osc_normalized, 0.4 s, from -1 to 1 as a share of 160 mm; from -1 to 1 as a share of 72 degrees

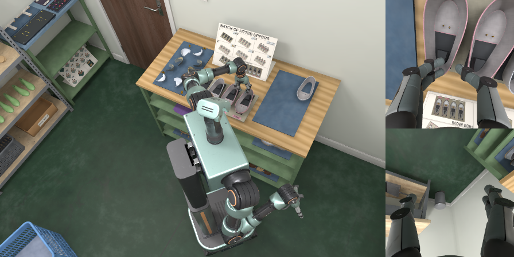R 362 -253 166, 37 0 -93, 26 96 10, 126, tips 0 -75 146, 12 74 147, -12 74 147. L 411 532 104, 8 -8 -99, -74 66 -11, 20, tips 0 19 146, 12 -18 147, -12 -18 146. Base. Camera -78 -556 1726, 5 50 -86, 94 -32 -14

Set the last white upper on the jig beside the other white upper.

[-0.003, -0.004, 0.000, 0.000, 0.000, 0.000, -1.00, 0.000, 0.000, 0.000, 0.000, 0.000, 0.000, 0.000, 0.000, 0.000, -0.002, -0.006, 0.001, 0.001, 0.001, 0.002, 0.68, 0.000, 0.000, 0.000, 0.000, 0.000, 0.000, 0.000, 0.000, 0.000, 0.005, 0.017, -0.009]
